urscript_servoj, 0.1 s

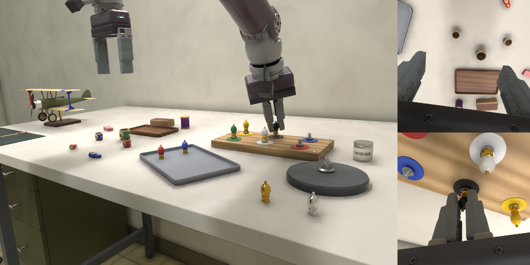R joints -11 79 4 33 -1 40 -29, 709 -59 49, 37 7 -92, -62 76 -19, 12. L joints 6 20 30 81 0 49 -6, 485 234 189, 0 0 -100, 0 100 0, 94. Torso joints 694. Camera 103 -427 188, 68 70 -21, 71 -71 -4
servoj([-0.1996, 1.3845, 0.0781, 0.5795, -0.0090, 0.7065, -0.5066]) # right
rq_move(222) # right
servoj([0.1063, 0.3442, 0.5232, 1.4117, -0.0001, 0.8626, -0.1061]) # left
rq_move(0) # left
set_torso([0.694])

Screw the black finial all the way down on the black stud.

servoj([-0.1971, 1.3984, 0.0686, 0.5668, 0.0042, 0.7181, 0.0028]) # right
rq_move(254) # right
servoj([0.1061, 0.3451, 0.5227, 1.4106, -0.0001, 0.8635, -0.1060]) # left
